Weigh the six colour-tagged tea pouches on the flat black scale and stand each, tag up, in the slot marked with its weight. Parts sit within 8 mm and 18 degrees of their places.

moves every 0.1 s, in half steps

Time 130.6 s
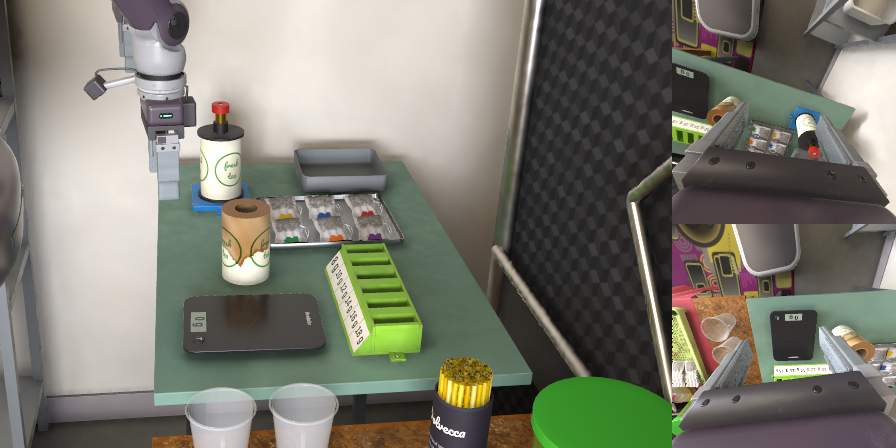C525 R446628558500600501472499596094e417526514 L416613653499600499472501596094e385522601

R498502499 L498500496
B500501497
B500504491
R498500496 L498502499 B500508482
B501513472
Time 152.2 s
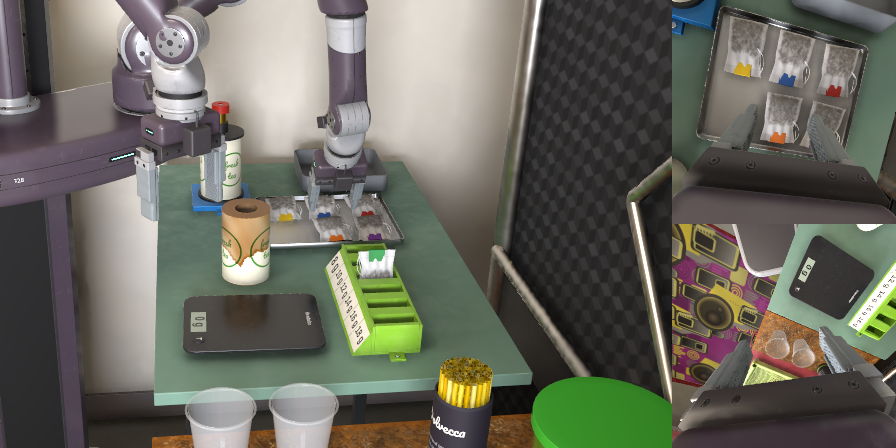C525 R456628537501600500573499569094e404526541 L508682663491591541598500521071e499560631

L497530503503500500500
L496538507
L496540507
L496540507
L499528504
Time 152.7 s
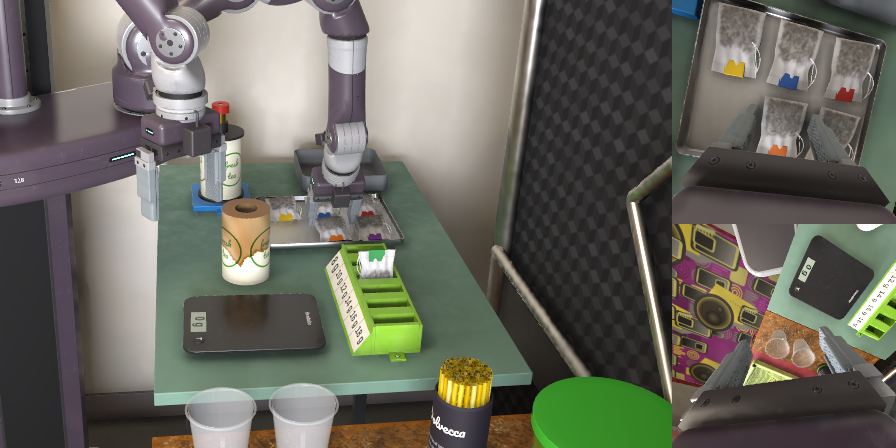C525 R456628538501600500573499569094e404526541 L507692665491591541598500522071e501569633

L497516500
L497508497
hold
L500502497
L500502497500502500482
hold
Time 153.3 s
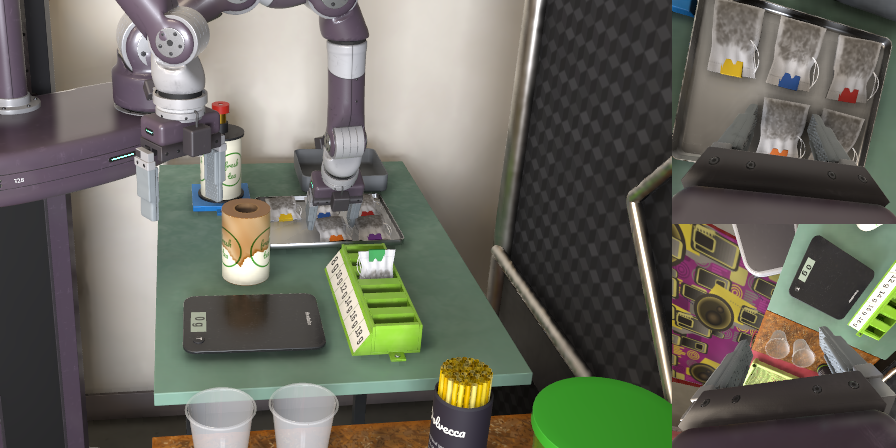C525 R456628537501600500573499569094e404526541 L507693665491591542598500521071e502571634

hold
hold
hold
hold
L500486497
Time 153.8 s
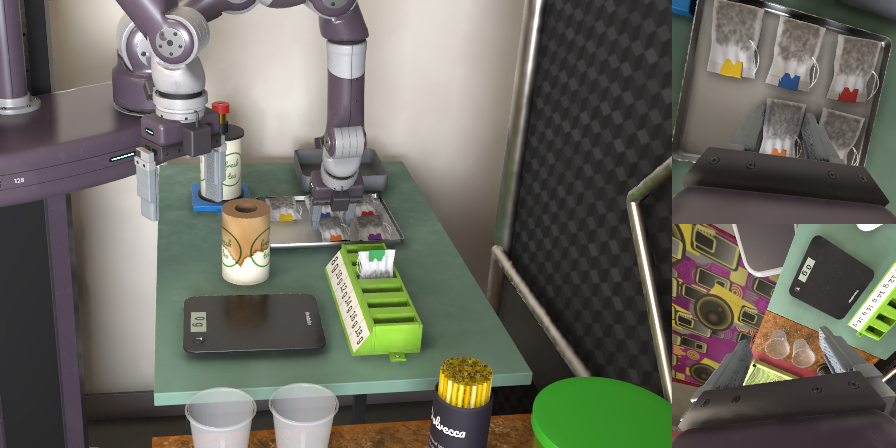C525 R456628538501600500573499569094e404526541 L507693665491591541598500521054e501571634

L498468493500496500500
L489452470497482497500
L481444442493466496500
L478452415490448494500
L474466396488436495500
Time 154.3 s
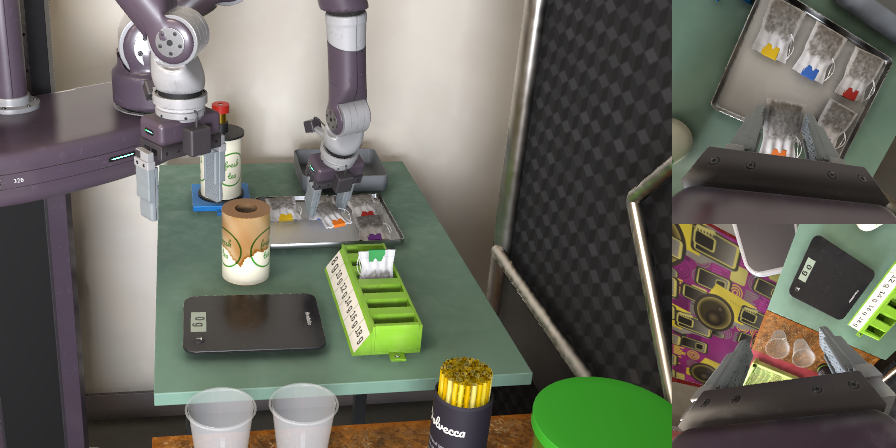C525 R456628537501600500573500569094e404526541 L505681655486593535590498543054e499559628

L473478387488432495500
L474484386487430497500
L476492387487432497500
L476498387487434500500
L476502387487434502500
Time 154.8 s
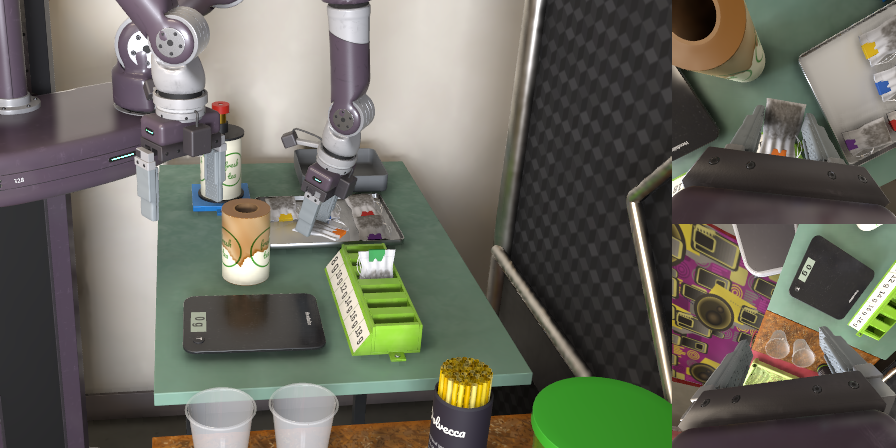C525 R456628538501600500573500569094e404526541 L498676623473596511544502590054e500552614

L476506387486434504500
L475510388489434506500
L474512393491436508500
L469514394492436509500
L464514398494436510500
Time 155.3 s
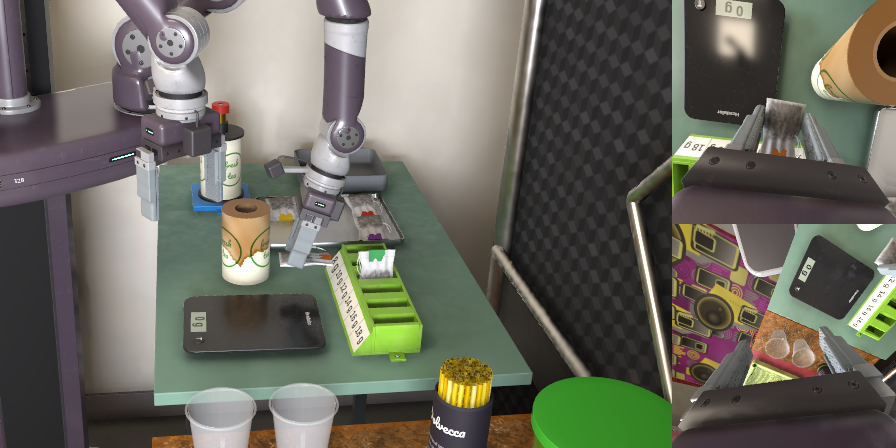C525 R456628537501600500573500569094e404526541 L492678598469594490492508599054e500554602

Re500500513 L461512401495436512500e505518475
L457510402497436513500
L457514405498436514500
L459518407501438514500
L465530425502450513500
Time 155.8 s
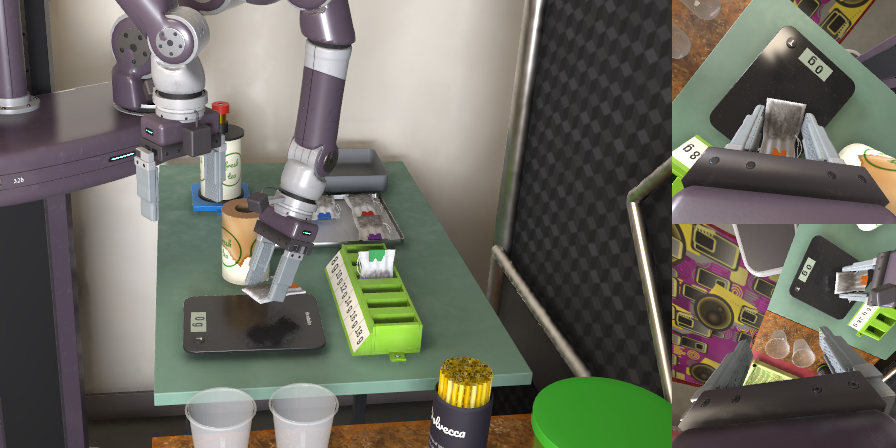C525 R456628538501600500573500569094e404526541 L480682572470591471435502576054e497559587

L475542444501462508500
L489540470500480503500
L496530486499492502524
L498516496
hold
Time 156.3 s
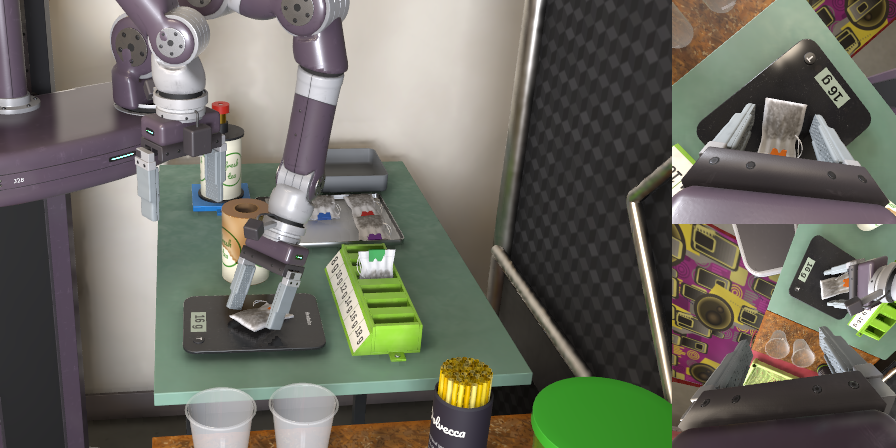C525 R456628538501600500573500569094e404526541 L477689567471590468425500567078e496568581

hold
hold
L504502498497500503500
L509502502493500508500
L512500508485500514500
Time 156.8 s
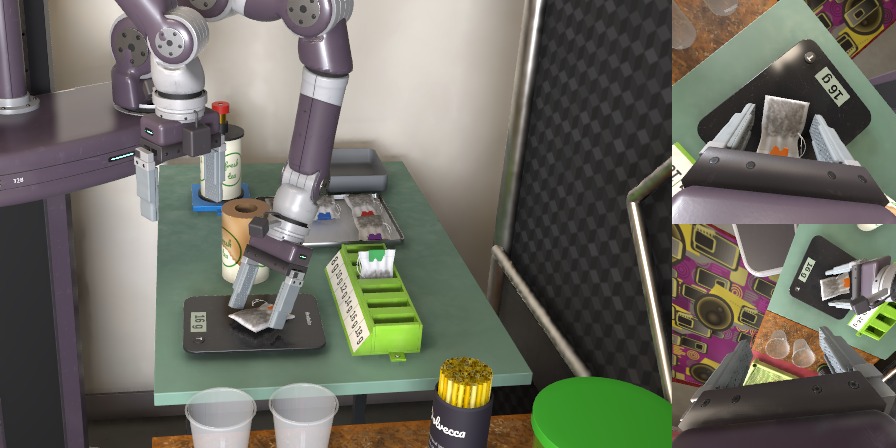C525 R456628537501600500573499569094e404526541 L478689567469588465425500567078e498568583

L515498513479500519500
L517498517476500522500
L517500517475500523500
L512502513480500520500
L508502509485502514500
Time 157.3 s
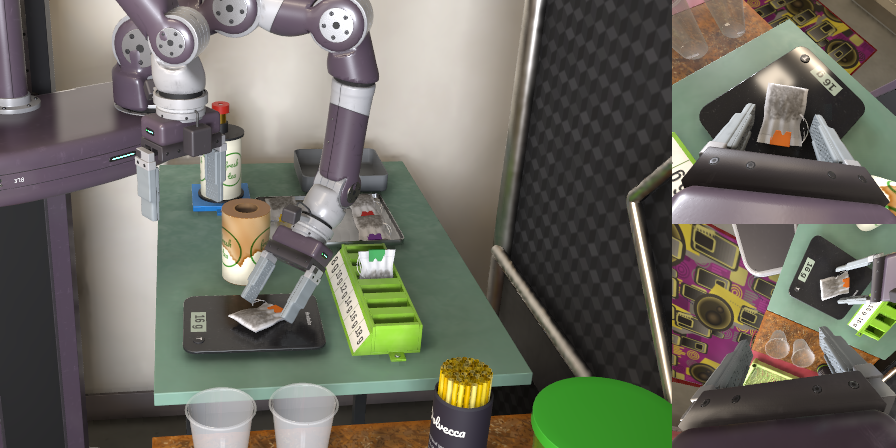C525 R456628538501600500573499569094e404526541 L482688572453571447425500567078e507577599

L505502504
L503502500497500503500
L501502496
hold
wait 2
L498508496
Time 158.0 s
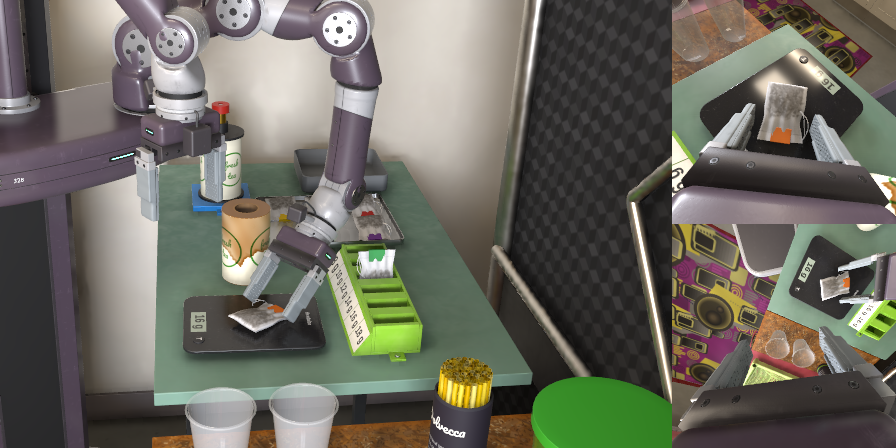C525 R456628538501600500573499569094e404526541 L482688573451568446426500567078e508579601

L497512495500500500475
hold
hold
hold
hold
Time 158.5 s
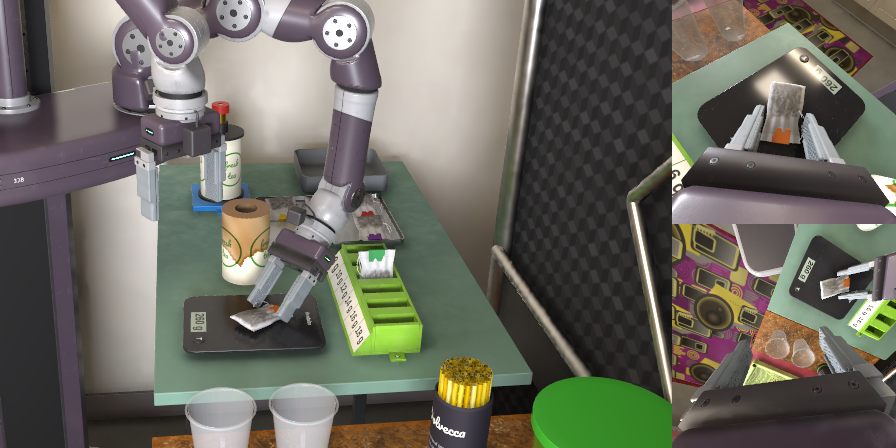C525 R456628538501600500573499569094e404526541 L482689572451568446426500567054e508580601

hold
L498494496
L500482497
L508464497507498501500
L523454498517494502500
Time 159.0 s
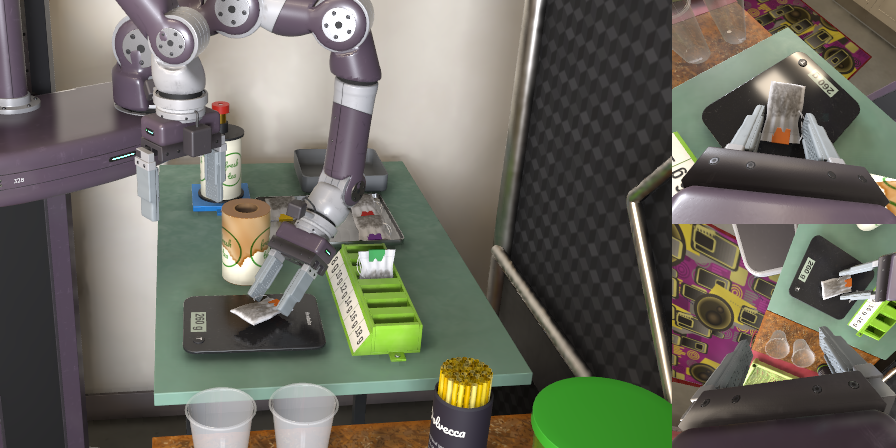C525 R456628538501600500573500569094e404526541 L483685572451569447425499566054e507575601

L540456500530490502500
L553466503541484501500
L560472504545480499500
L560476504545480497500
L559476506543478493500
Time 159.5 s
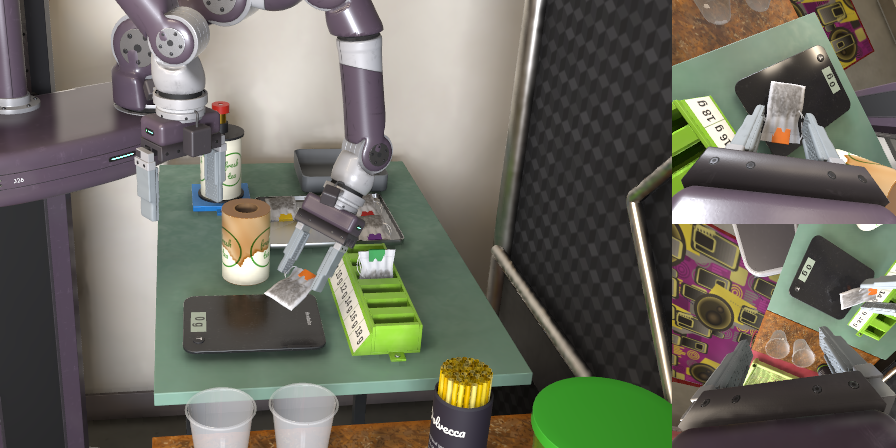C525 R456628537501600500573500569094e404526541 L496675574458585467417478551054e502559594

L557478504542478491500
L557478504542476488500
L554482504540476487500
L556482506540474484500
L556484506538474483500
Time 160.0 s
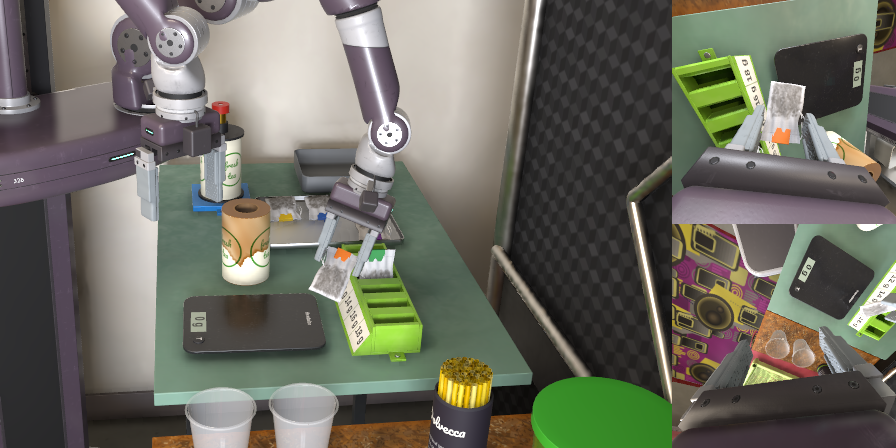C525 R456628537501600500573500569094e404526541 L511669577472596494406474522054e497552588

L556486506537474479500
L556490506538472477500
L554496504538472474500
L549506505535476475500
L539512504528480479500
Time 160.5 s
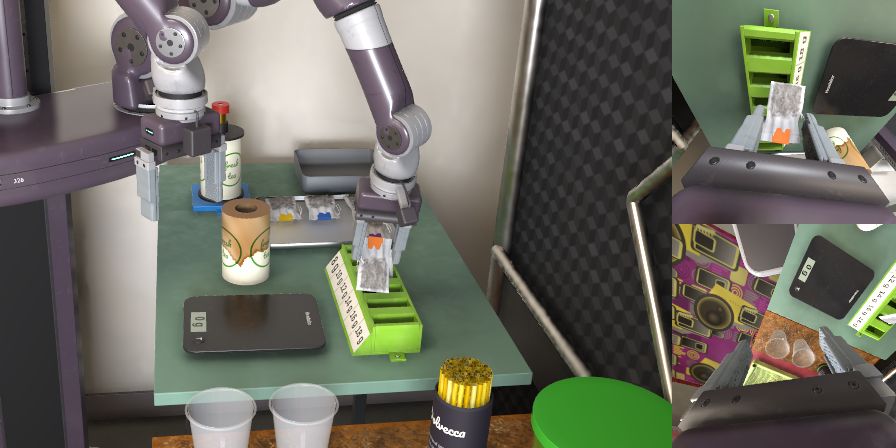C525 R456628537501600500573500569094e404526541 L525666579489598519401490495054e495554581

L527512502520486486500
L513510500512492492500
L504508498
hold
hold
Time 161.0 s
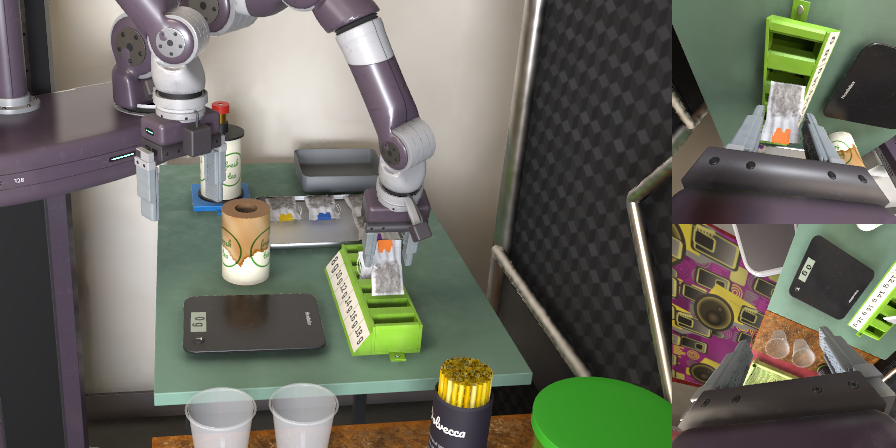C525 R456628538501600500573499569094e404526541 L529668580495595530401500485054e495557578

hold
L501508498
L503514497
L502526491501498498500
L503534484
L504536480500500500500
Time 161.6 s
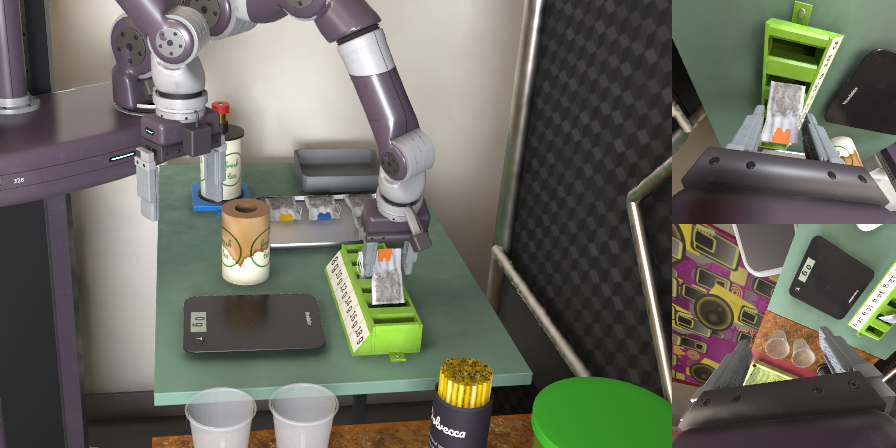C525 R456628538501600500573499569094e404526541 L530673579496595531401500484054e497562576

L504534477
L504530477497500500500
L504526477
L503518481
L502512486498500499520
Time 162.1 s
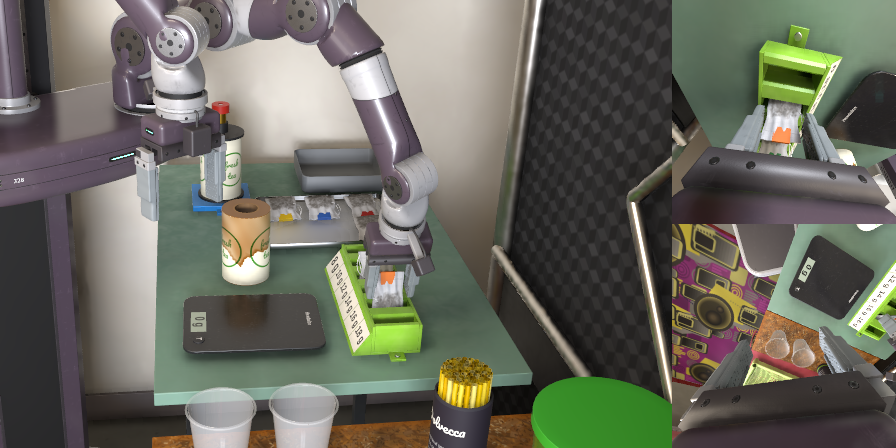C525 R456628538501600500573499569094e404526541 L531680574495595530401500484054e498569573

hold
hold
L500504497
hold
hold
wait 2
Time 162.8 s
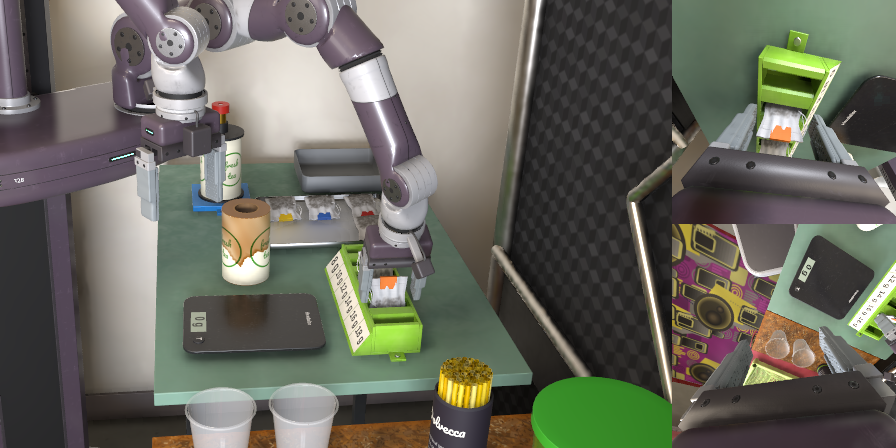C525 R456628537501600500573499569094e404526541 L531680573496596529401500484074e498569573

L501490493
L501476490500502500500
L501458490500508503500
L501446498499518504500
L498454527497540510500
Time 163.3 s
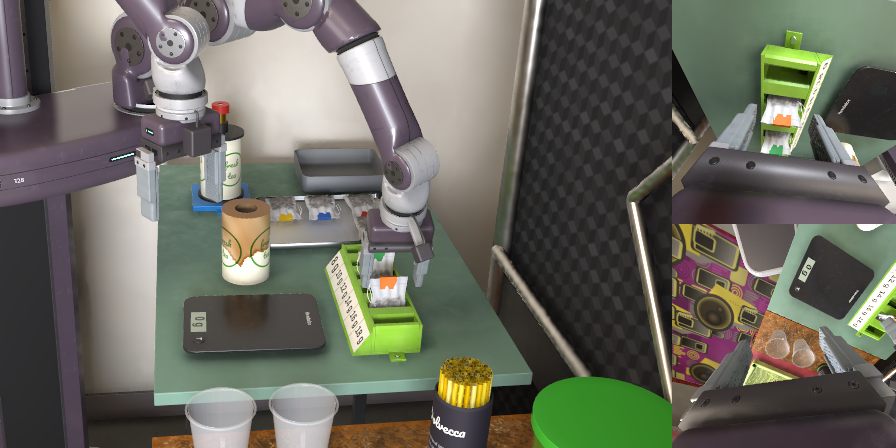C525 R456628537501600500573499569094e404526541 L531672572496596529400499491074e496562574

L492470559497562516500
L489482577499572520500
L490486582500576521500
L492488583503578524500
L494490584505578525497
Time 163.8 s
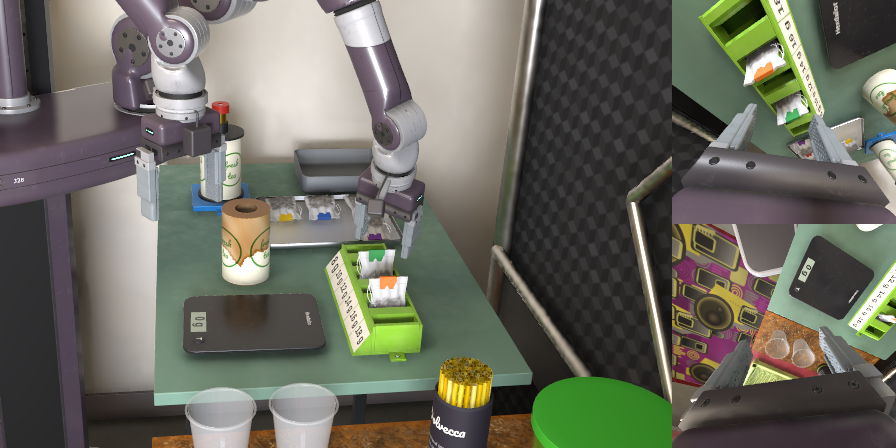C525 R456628538501600500573499569094e404526541 L528666592498596528417482553074e495551586

L494494584505578525500
L494498584506578526500
L495504585506576526500
L497510587505578528500
L499514587504576530500
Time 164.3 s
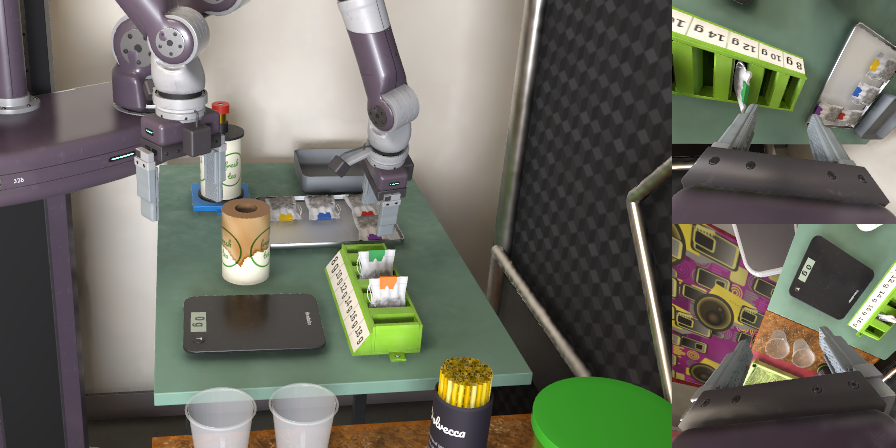C525 R456628538501600500573499569094e404526541 L527665615496595532479468592071e497548599

L499518587504576530500
L501524588504576530500
L501528585504576530500
L503530585504576530500
L503530585504576530500
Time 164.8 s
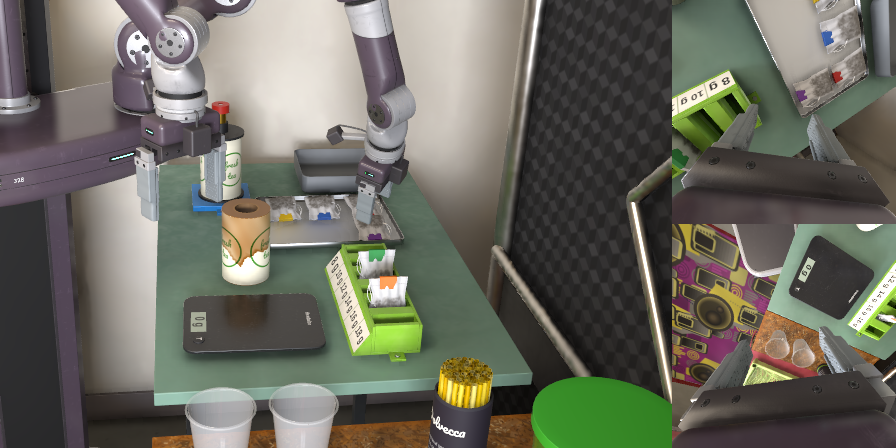C525 R456628538501600500573499569094e404526541 L527671639494593536552472581071e502553613

L503530585504576530500
L505532583504574532500
L506532579504570530500
L504528569503564527500
L502522552503550521500
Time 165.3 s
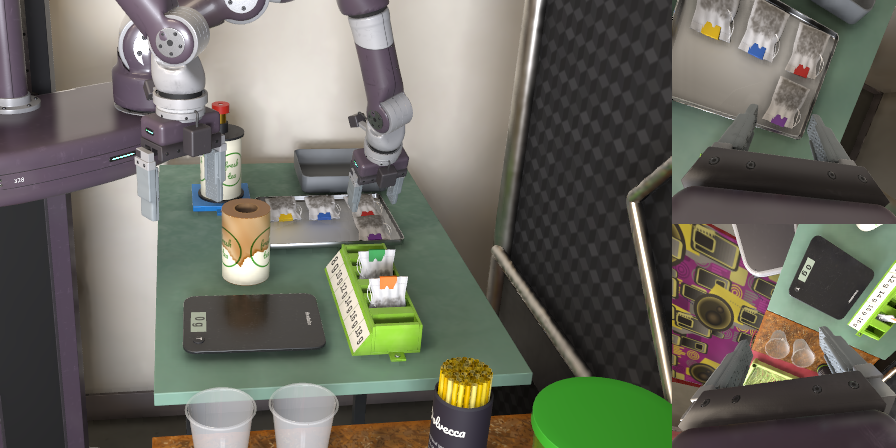C525 R456628538501600500573499569094e404526541 L527679660494591540595494529071e504561627

L503516534502534513500
L501510517502518507500
L500504506
L500502500502502501500
hold
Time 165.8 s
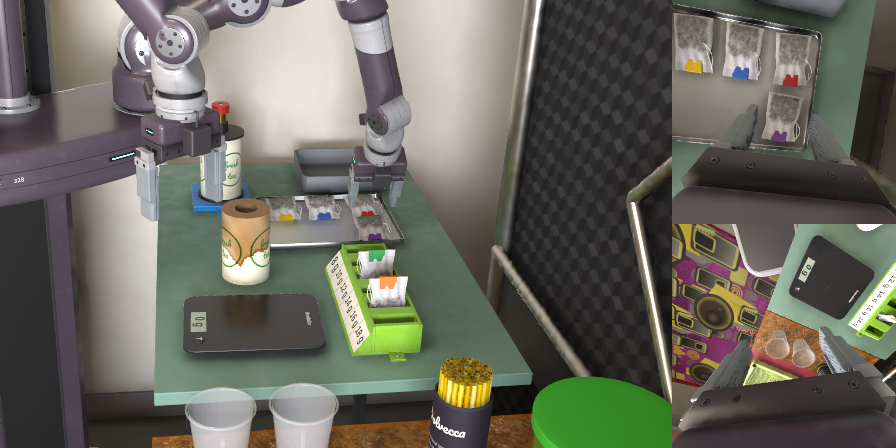C525 R456628537501600500573499569094e404526541 L528681665494591542599501513071e505563631

hold
hold
L497510500501500498500
L497520503
L498532506
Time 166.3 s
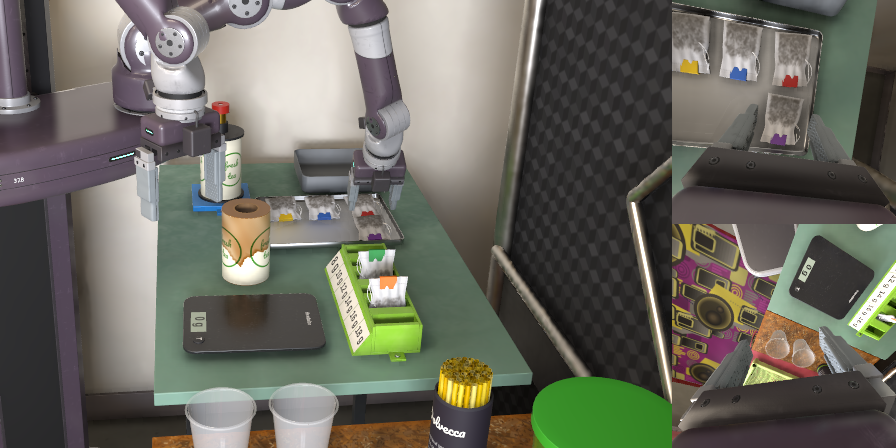C525 R456628537501600500573499569094e404526541 L528684666494591542599500513071e505565631

L498540509
L497542510
L496540507501502498500
L497530503
L499518502
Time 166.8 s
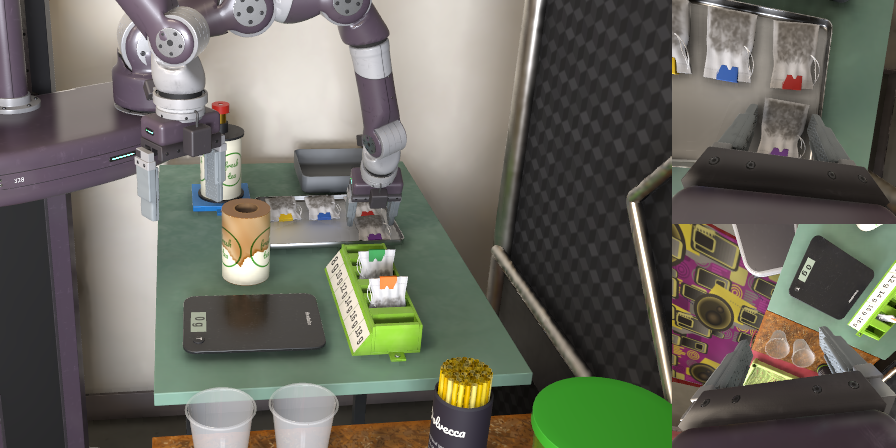C525 R456628538501600500573499569094e404526541 L527693669495590542599500512071e507574634

L498508499
hold
hold
L497500497500500500482
hold
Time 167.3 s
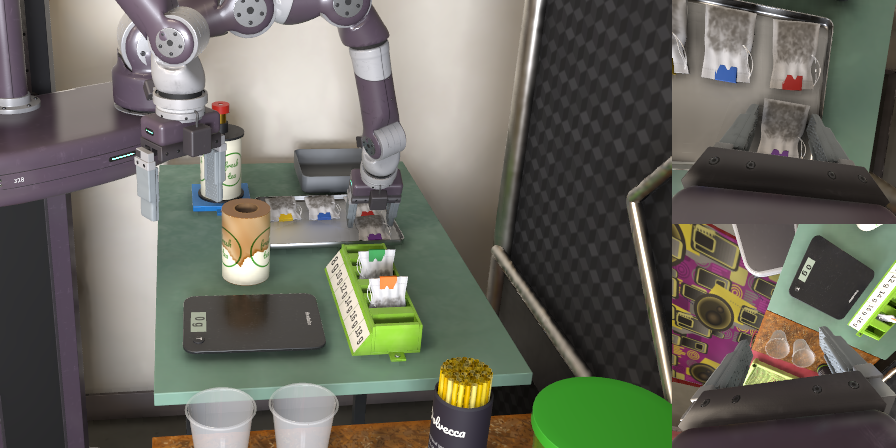C525 R456628537501600500573499569094e404526541 L527693669495591542599500512062e507575634

hold
hold
hold
hold
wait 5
L495488496
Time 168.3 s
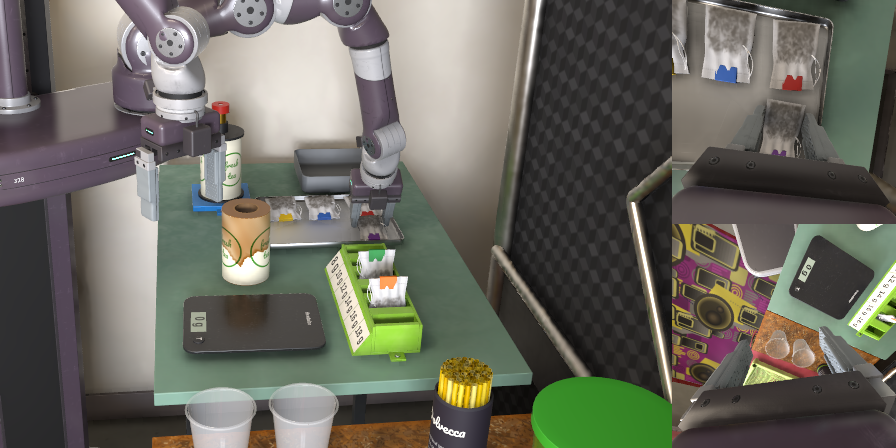C525 R456628538501600500573499569094e404526541 L527693669495591542599500512053e507575634

L494472492498498499500
L485456474495486496500
L472446450488470495500
L457452421482450493500
L447464399477436493500
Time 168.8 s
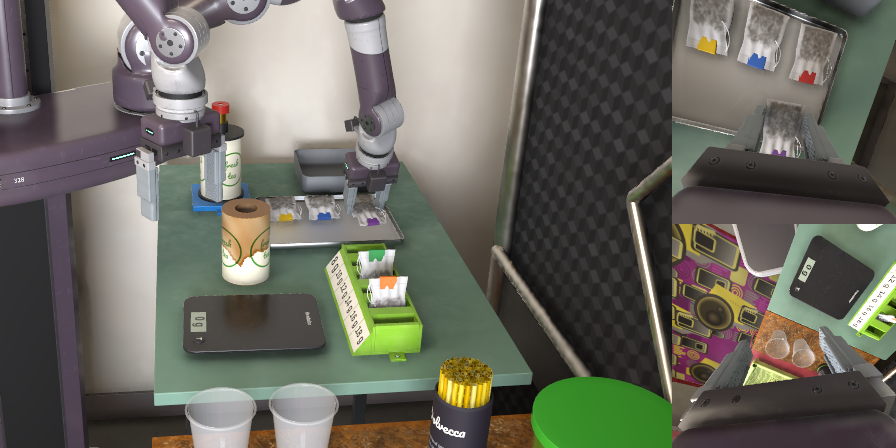C525 R456628538501600500573500569094e404526541 L522682660491594534594497533053e504561630

L441476388475430495500
L441482381477428499500
L440490377479426503500
L440494377482426506500
L441500378485426508500
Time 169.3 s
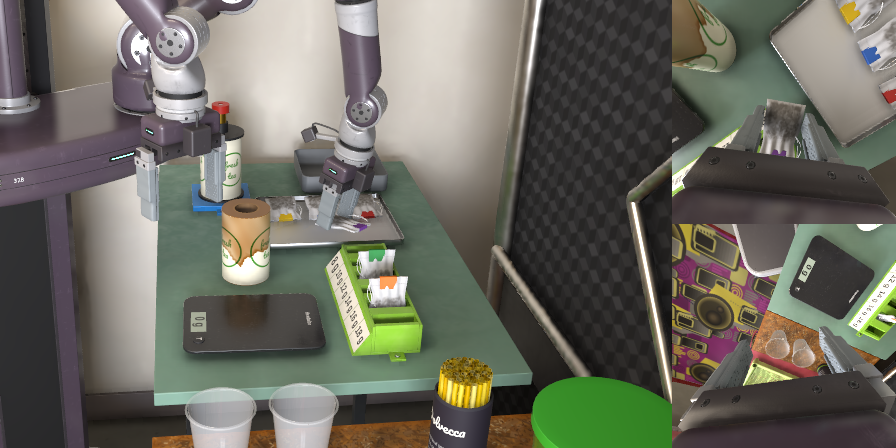C525 R456628537501600500573500569094e404526541 L507676630479598507555505584053e501552620

L441504378485426511500
L446506382488430514500
L450508386491432516500
Re500500513 L452512390493434518500e513520469
L451514389496434517500e510522464
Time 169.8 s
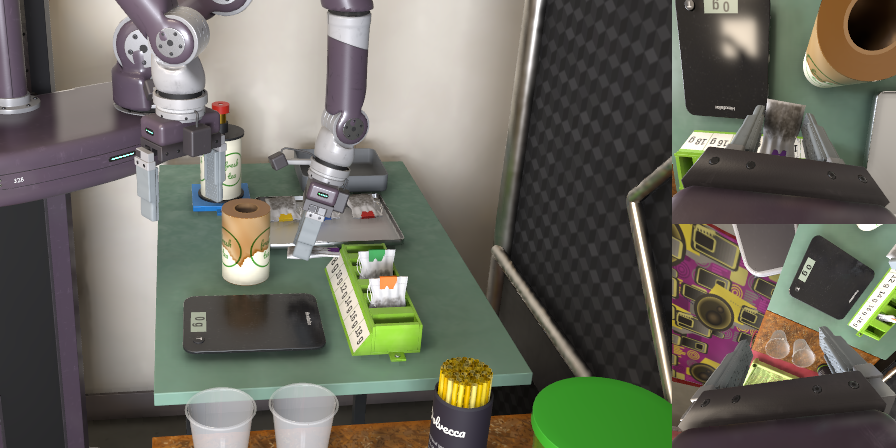C525 R456628537501600500573500569094e404526541 L493678600471594484493514599053e502554606

L451514389500434518500e505526457
L451514392501434520500e499524452
Re504492511 L450516396503434518500e492526448
L452522403504438517500e489530446
L462534422504450514500e498542456
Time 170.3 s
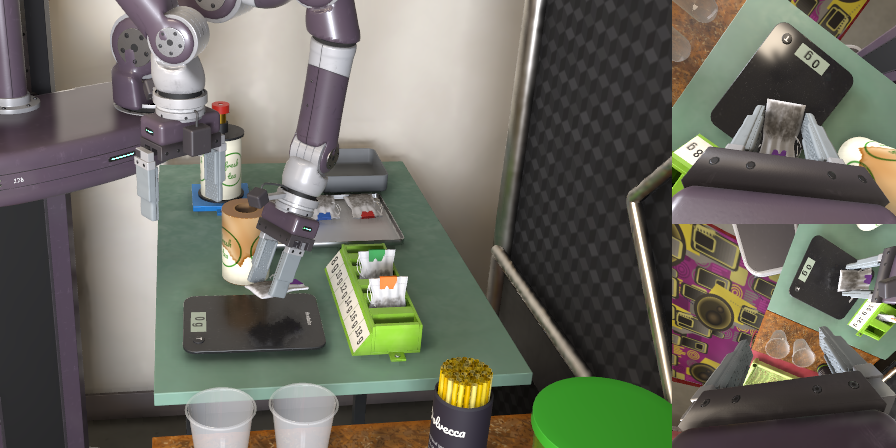C525 R456628537501600500573499569094e404526541 L480682574470591471438505578053e499560587

L473546442502464510500
L488540468500482506500
L498528487500494503525
L500516497
hold
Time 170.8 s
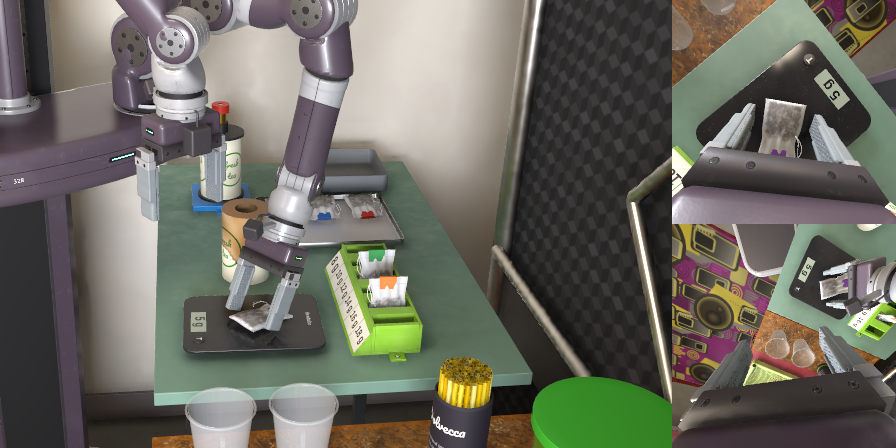C525 R456628538501600500573500569094e404526541 L477690567470590467426500567078e499568580

hold
hold
L504502498496500502500
L507500501492500506500
L512498508485500514500
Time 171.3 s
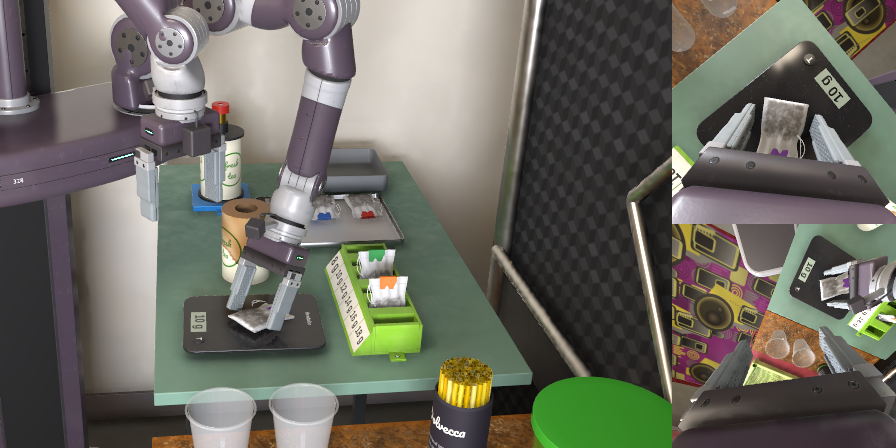C525 R456628537501600500573499569094e404526541 L477689567469588464426501567078e500569582

L517498514480500520500
L517500520478500523500
L516500519476500522500
L512500513482500518500
L508502509485500514500
